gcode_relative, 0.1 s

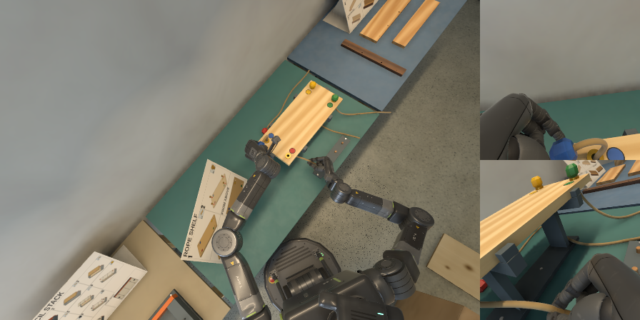R 535 -267 937, 68 49 -55, 60 -80 3, 0, tips 15 39 124, 17 49 125, 6 45 62, -10 43 56, -22 42 50. L 668 -72 1092, 30 -44 -85, -82 -57 0, 16, tips 14 -25 125, 15 -67 126, 7 -45 62, -10 -43 56, -22 -42 51. Base. Camera 261 65 2162, 34 -2 -94, -42 -90 -13

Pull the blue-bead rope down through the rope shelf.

T1 G91 G1 X-0.8 Y-0.6 Z-0.7
T2 G91 G1 X-0.8 Y1.1 Z3.4 A0.0 B0.0 C0.0 S18.1
T2 M100 (thumb) 0.4 1.9 0.3
